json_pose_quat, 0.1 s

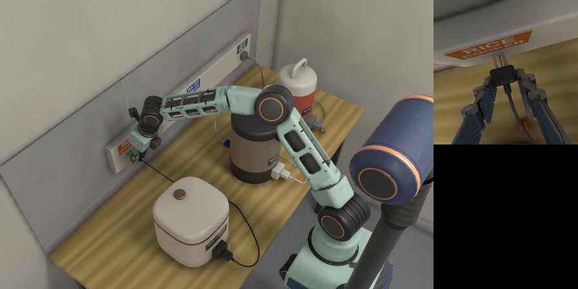R 711 95 180, 35 0 -93, 0 -100 -1, 32. Base. Camera -55 745 1273, 39 -57 -73, -82 -57 1
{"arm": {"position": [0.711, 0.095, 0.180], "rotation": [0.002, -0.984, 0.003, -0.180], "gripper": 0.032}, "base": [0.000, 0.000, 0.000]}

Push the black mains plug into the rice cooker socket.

{"arm": {"position": [0.717, 0.095, 0.181], "rotation": [0.002, -0.983, 0.003, -0.182], "gripper": 0.000}}
